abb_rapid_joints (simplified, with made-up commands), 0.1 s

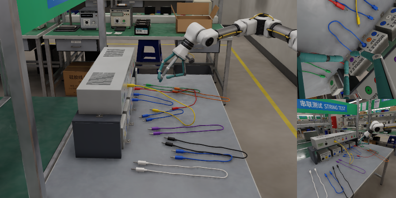R joints 118 71 -112 107 77 -52 30, 735 -406 894, 57 11 -82, 80 16 58, 24, tips 0 -16 168, 17 10 199, -17 10 199. Torso joints 225. Base. Camera 736 1152 1460, 4 -92 -40, -100 -4 0
MoveAbsJ [118.1,70.5,-112.3,106.5,77.3,-52.4,29.7], v10, fine, tool0;
g_MoveTo 24.4;
Set_thumb [0.0,-16.4,167.6];
Set_index [17.3,9.7,199.5];
Set_middle [-17.1,9.5,199.1];
Set_torso [225.3];
Set_base [0.0,0.0,0.0];

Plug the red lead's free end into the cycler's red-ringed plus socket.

MoveAbsJ [118.4,75.1,-111.2,118.2,75.6,-53.9,29.8], v500, fine, tool0;
Set_thumb [0.0,-16.2,167.8];
Set_index [17.4,9.9,199.5];
Set_middle [-17.4,9.2,199.3];
Set_base [-0.1,0.0,0.0];
